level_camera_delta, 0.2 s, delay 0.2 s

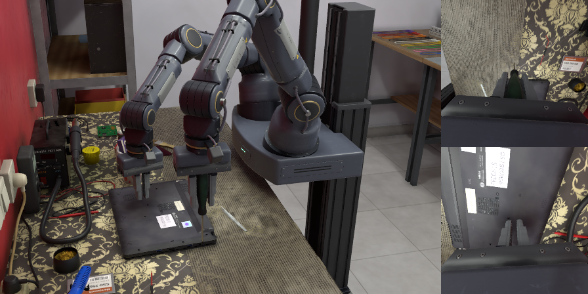R -204 689 1232, 0 100 0, -86 0 -51, 9. L -34 553 963, 0 100 0, -97 0 -24, 26. Base. Camera 747, 0 41 91, 100 -1 0

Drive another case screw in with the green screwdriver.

R504502501500434500501 L500500500500500500474 B500500500
